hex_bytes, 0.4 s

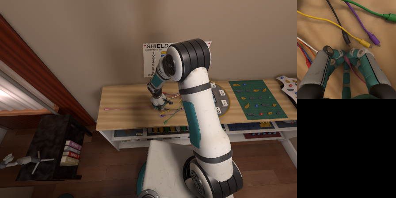R 89 848 474, 21 98 2, -98 21 -6, 17, tips 0 -17 144, 12 -4 143, 9 13 145, -10 13 145, -14 -5 144. Base. Camera 864, 0 85 53, 100 0 0

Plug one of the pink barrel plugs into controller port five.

7FE7E1792800800800FF380080C7FA8008008007F97F67F480B7F07F18158087F2800800800
